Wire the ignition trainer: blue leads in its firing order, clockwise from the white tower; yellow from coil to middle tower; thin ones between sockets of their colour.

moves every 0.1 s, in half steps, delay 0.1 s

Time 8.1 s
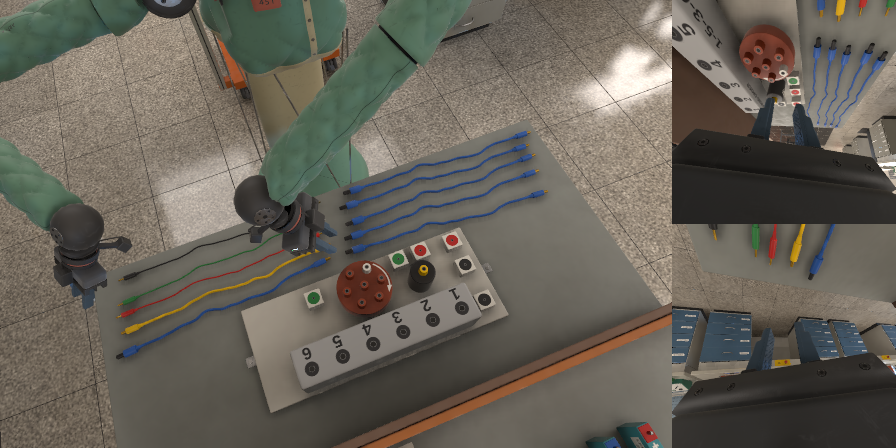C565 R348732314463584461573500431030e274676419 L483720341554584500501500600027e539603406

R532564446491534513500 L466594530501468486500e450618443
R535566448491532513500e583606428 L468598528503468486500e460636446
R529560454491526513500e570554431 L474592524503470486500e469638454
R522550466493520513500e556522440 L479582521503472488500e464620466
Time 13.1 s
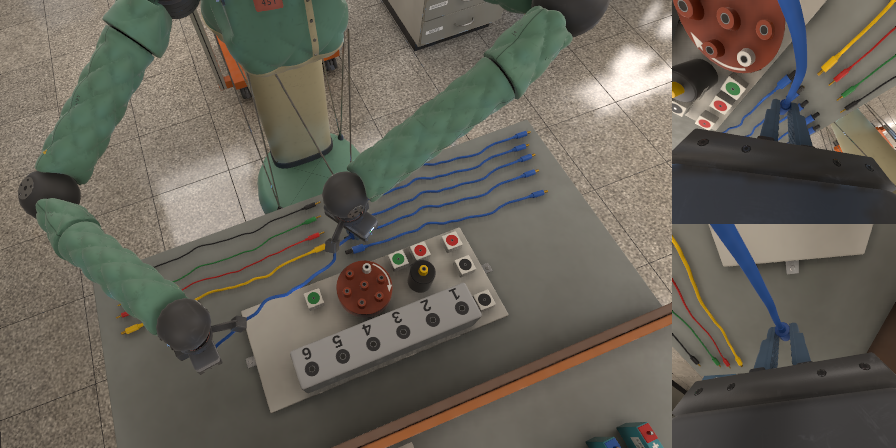C565 R420741288491599495551500414016e327708372 L496741357504600505420500560013e588635417

R601458507513490479500e565484458 L525486518471482520500
R601458509513488481500e569484459 L521488515473482518500
R605460511513488481500 L519488513473482516500
R611464515513488481500 L517490509473480514500
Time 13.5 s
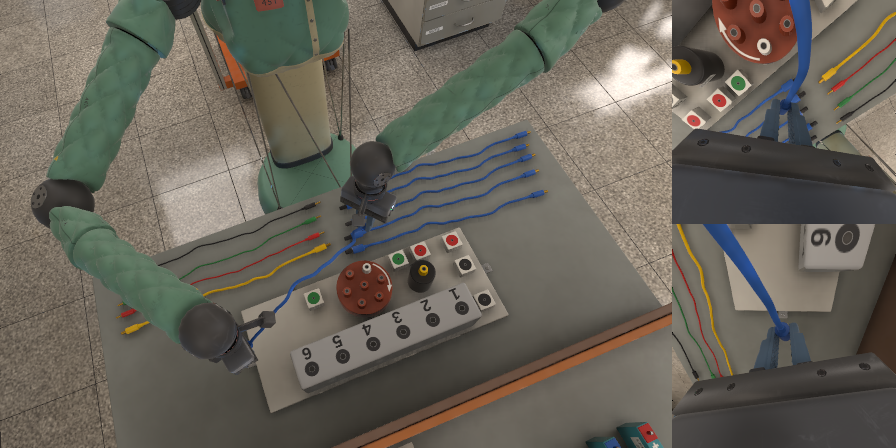C565 R442732290506600505558501419016e339704364 L501739360491598483413500549013e603634431

R611468519511490483500e584494464 L513492507475480514500
R609470519511490483500e580482465 L508490503479480511500
R608472521513492483500e584492470 L504488498480480507500
R612476525513492485500 L500488494480480505500
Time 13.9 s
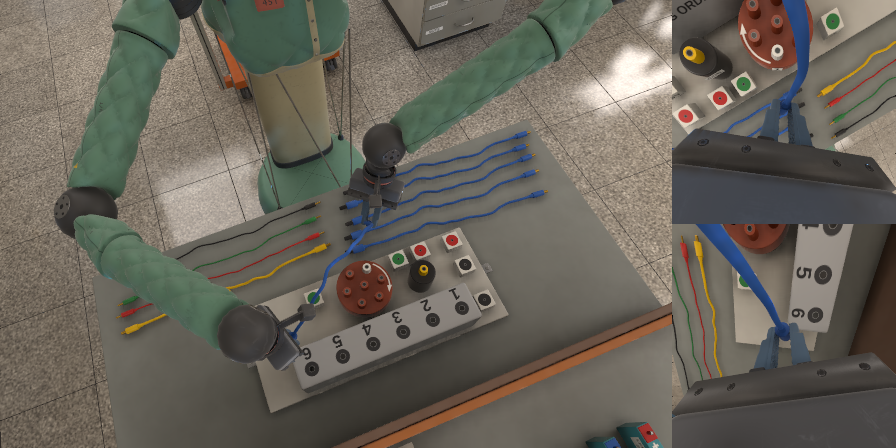C565 R466726293518597516565500424016e354703358 L503737360486592464406500535013e611638439

R614478525511494485500 L499490492484480505500
R612480525511494485500 L499492490486480503500
R612484527511494485500 L499492486488480503500
R610490527511496487500 L497490484488480503500
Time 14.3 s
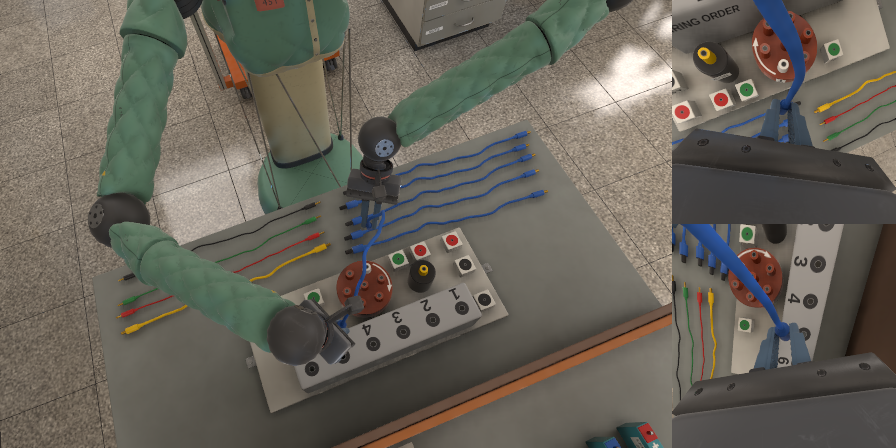C565 R491722298527593526568500427016e372703353 L503736358490587452402500520013e612642440

R610492527511496487500 L495490484488480501500e482516477
R610494529513496487500 L493494482490478499500
R610498529513496487500e609516505 L493494478490478501500
R612504529513496485500 L492498474490478501500
